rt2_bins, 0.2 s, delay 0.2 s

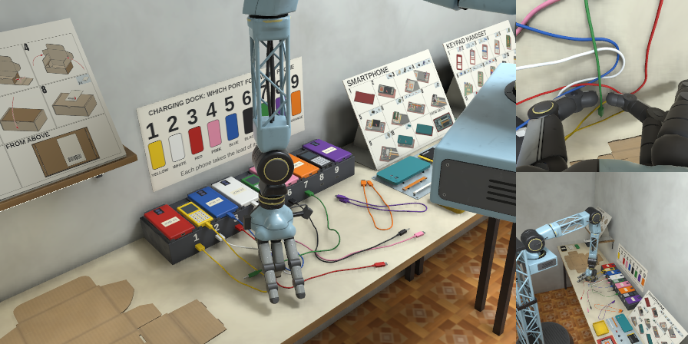R 595 7 12, 3 12 -99, -77 63 5, 12, tips 0 -18 158, 30 125 157, 0 17 160, -30 124 158. Base. Camera 17 808 822, 52 -71 -48, -83 -55 -8

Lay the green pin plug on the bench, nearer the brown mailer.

0 128 128 128 128 128 128 238 128 130 128 128 128 128 128 127 128 128 128 128 128 128 128
